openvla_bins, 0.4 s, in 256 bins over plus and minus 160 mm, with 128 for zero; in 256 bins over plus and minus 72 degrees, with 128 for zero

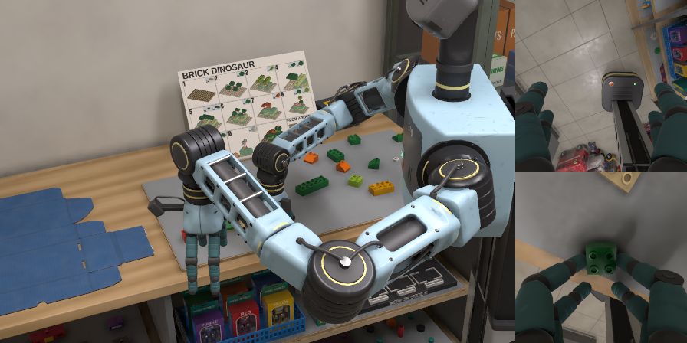R 40 160 1707, 4 87 49, 66 -39 64, 28, tips 18 -22 131, 19 23 131, -19 20 131, -19 -19 131. L -85 157 1184, 4 87 49, 6 -49 87, 112, tips 19 66 131, 19 -66 131, -19 -66 131, -19 66 131. Base. Camera 1012, -4 -87 -49

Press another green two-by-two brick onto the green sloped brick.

128 128 128 128 128 128 21 128 149 116 128 99 105 128 101 110 128 154 109 128 128 128 128 128 128 255 128 128 128 128 128 128 128 128 128 128 128 128 128 128 128
